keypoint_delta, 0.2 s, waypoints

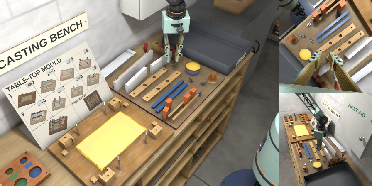R 165 848 1135, 1 100 0, -100 1 -6, 31. Camera 996, 0 70 72, 100 0 0

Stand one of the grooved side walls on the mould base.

R457501507492500491502499507
